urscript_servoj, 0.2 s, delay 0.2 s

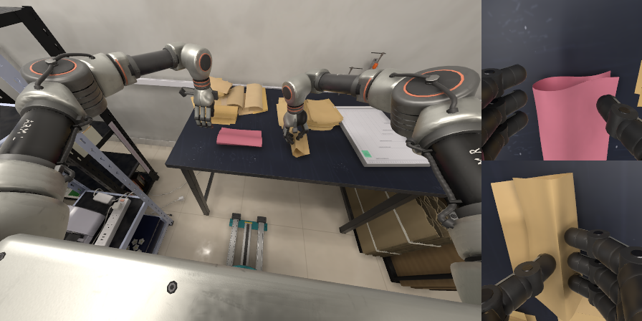R joints 97 11 -124 50 -74 78 126, 683 -165 809, 0 -24 -97, 0 97 -24, 9, tips 0 -14 144, 23 12 147, 0 13 147, -23 12 146. L joints 96 30 -102 61 -81 84 26, 675 222 880, 0 0 -100, 100 -7 0, 60, tips 0 40 145, 23 -38 147, 0 -38 147, -23 -37 146. Torso joints 598. Camera 124 10 1321, 61 8 -79, 13 -99 0
servoj([1.6984, 0.1904, -2.1667, 0.8806, -1.2956, 1.3686, 2.1942]) # right
rq_move(237) # right
set_thumb([0.000, -0.014, 0.144]) # right
set_index([0.023, 0.012, 0.147]) # right
set_middle([0.000, 0.013, 0.147]) # right
set_ring([-0.023, 0.012, 0.146]) # right
servoj([1.6671, 0.5166, -1.7801, 1.0659, -1.4173, 1.4700, 0.4579]) # left
rq_move(134) # left
set_thumb([0.000, 0.040, 0.145]) # left
set_index([0.023, -0.038, 0.147]) # left
set_middle([0.000, -0.038, 0.147]) # left
set_ring([-0.023, -0.037, 0.146]) # left
set_torso([0.598])

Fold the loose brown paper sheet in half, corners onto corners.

servoj([1.6767, 0.2591, -2.1288, 0.9148, -1.2705, 1.3071, 2.1599]) # right
rq_move(238) # right
set_index([0.023, 0.011, 0.146]) # right
set_middle([0.000, 0.012, 0.147]) # right
servoj([1.6668, 0.5174, -1.7801, 1.0656, -1.4171, 1.4700, 0.4569]) # left
rq_move(135) # left
set_ring([-0.023, -0.038, 0.147]) # left
